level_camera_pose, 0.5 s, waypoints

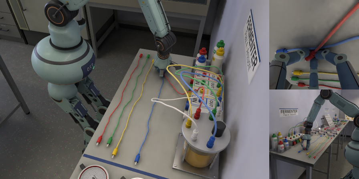R 139 742 918, 4 95 31, -92 16 -36, 13, tips 0 -20 146, 9 5 144, -12 6 147. Base. Camera 756, -1 69 72, 100 1 0
R535686480504595531408516464013t500500500i500500500m500500500 B500500500

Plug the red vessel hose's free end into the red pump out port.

R535689480502595531408514464000t500517493i486492492m520490487
